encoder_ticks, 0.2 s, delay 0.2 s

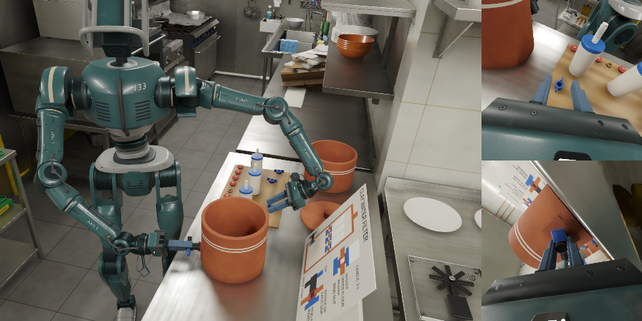R joints 57 0 -116 54 52 40 -43, 447 199 51, 16 99 1, -50 8 -86, 20. L joints 70 75 -121 52 -19 95 -145, 293 498 72, -12 -84 -54, -99 13 1, 38. Torso joints 488. Base. Camera 1376 187 919, -85 15 -51, 15 99 4
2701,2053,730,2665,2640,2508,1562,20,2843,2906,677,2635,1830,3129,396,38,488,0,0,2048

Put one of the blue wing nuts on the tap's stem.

2701,2053,731,2665,2640,2508,1561,0,2771,2838,680,2592,1845,3114,337,38,488,0,0,2048
